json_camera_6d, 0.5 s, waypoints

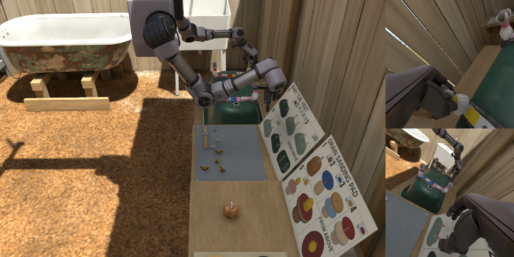R 352 -109 1619, 3 80 60, 16 -60 78, 53, tips 15 13 124, 23 80 125, 5 80 125, -11 40 66, -27 38 60. L 368 -405 2210, 5 80 60, -92 -20 35, 11, tips 15 -30 124, 21 -57 126, 5 -56 125, -12 -43 56, -28 -41 51. Base. Camera 1111, -3 -80 -60
{"right": {"position": [0.352, -0.109, 1.619], "rotation": [-0.987, -0.076, 0.144, 0.161, -0.600, 0.784], "gripper": 0.053, "thumb": [0.015, 0.013, 0.124], "index": [0.023, 0.080, 0.125], "middle": [0.005, 0.080, 0.125], "ring": [-0.011, 0.040, 0.066], "little": [-0.027, 0.038, 0.060]}, "left": {"position": [0.368, -0.405, 2.210], "rotation": [-0.398, 0.571, -0.718, -0.916, -0.204, 0.346], "gripper": 0.011, "thumb": [0.015, -0.030, 0.124], "index": [0.021, -0.057, 0.126], "middle": [0.005, -0.056, 0.125], "ring": [-0.012, -0.043, 0.056], "little": [-0.028, -0.041, 0.051]}, "base": [0.000, 0.000, 0.000]}

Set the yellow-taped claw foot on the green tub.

{"right": {"position": [0.352, -0.110, 1.619], "rotation": [-0.987, -0.076, 0.145, 0.161, -0.600, 0.783], "gripper": 0.052, "thumb": [0.015, 0.013, 0.124], "index": [0.023, 0.080, 0.125], "middle": [0.005, 0.080, 0.125], "ring": [-0.012, 0.040, 0.065], "little": [-0.027, 0.038, 0.059]}, "left": {"position": [0.369, -0.400, 2.215], "rotation": [-0.398, 0.571, -0.718, -0.916, -0.205, 0.345], "gripper": 0.000, "thumb": [0.020, -0.067, 0.107], "index": [0.019, -0.037, 0.117], "middle": [0.005, -0.037, 0.114], "ring": [-0.012, -0.043, 0.056], "little": [-0.028, -0.041, 0.051]}, "base": [0.000, 0.000, 0.000]}
